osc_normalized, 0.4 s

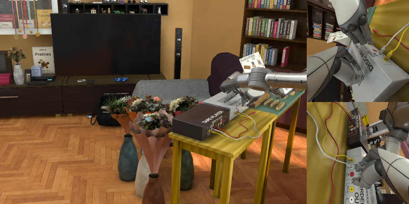R 672 -228 86, 51 -21 -83, 53 84 11, 11, tips 15 31 134, 17 69 136, 7 47 80, -11 43 71. L 778 -174 113, 57 -6 -82, 11 99 0, 7, tips 16 -34 134, 17 -67 136, 6 -47 80, -11 -44 71. Base. Camera 10 1738 795, 54 -77 -33, -82 -58 1

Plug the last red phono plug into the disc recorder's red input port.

[-0.039, -0.108, 0.021, -0.034, 0.032, -0.453, 0.79, 0.000, 0.000, 0.000, 0.000, 0.000, 0.000, 0.000, 0.000, 0.000, 0.000, 0.000, 0.000, 0.000, 0.000, 0.000, 0.000, 0.000, 0.000, 0.87, 0.000, 0.000, 0.000, 0.000, 0.000, 0.000, 0.000, 0.000, 0.000, 0.000, 0.000, 0.000, 0.000, 0.000, 0.000]
